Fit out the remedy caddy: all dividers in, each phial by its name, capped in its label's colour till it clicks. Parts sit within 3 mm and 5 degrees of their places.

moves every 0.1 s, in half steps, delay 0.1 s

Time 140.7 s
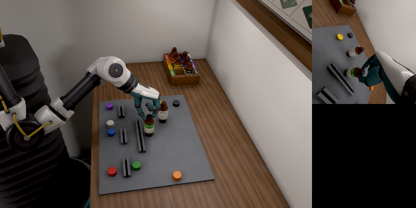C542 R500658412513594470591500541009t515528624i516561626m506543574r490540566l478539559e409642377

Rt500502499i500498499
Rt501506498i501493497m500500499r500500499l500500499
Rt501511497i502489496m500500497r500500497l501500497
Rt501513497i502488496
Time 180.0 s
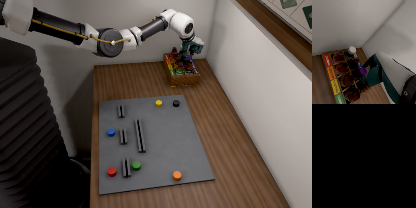C542 R543657508497600501569502573013t514527624i515566625m507545562r490543556l478542551e460608448

R496474498498500495500t500495500i500505500
R493464496499500493500
R483468485499500493500m500499504r500499502l500499501
R473478473t501498500m500499506r500498506l501498505
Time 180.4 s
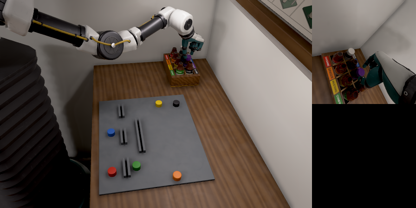C542 R543653508499600500569500573020t514523624i515571625m507545562r490543556l478542551e460609446

R473490473i500501500m500500506r500499504l500499504
R479496480m499500506r500497504l500499502
R487504491m499500505r500498504l501498503
R493508496499500502500m500500502
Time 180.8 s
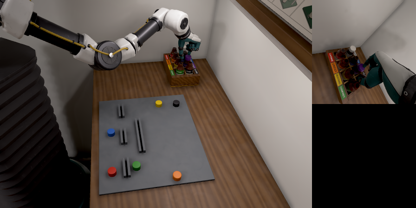C542 R539652503501600500569500573022t515521624i515572625m506544571r490540562l478540555e459615437

R497512501498500504500m500500502
R498516499495500504500r500500502l500500501
R496526498495500504500i500501501r500501501
R495532497493500505500m500500501r500501501l500501501
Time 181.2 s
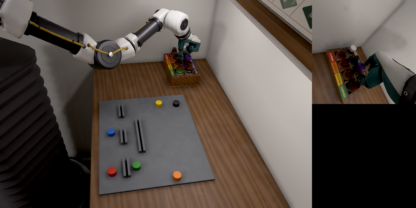C542 R539653504500600500569501573021t515521624i515571624m506544573r490539565l479538558e459614438

R495534497i500503501
Ri500504502m500500501l500501501
R493532496495500506500i499505502l500500501
Ri499506502
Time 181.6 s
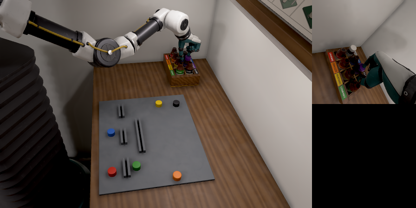C542 R539653504500600499569501573020t515521624i515569624m506544574r490540566l479539559e459614440

Ri499507502
R493522496495500504500t500494500i500515502
R494506495499500502500i500516501
R489488495500502500500i500517501
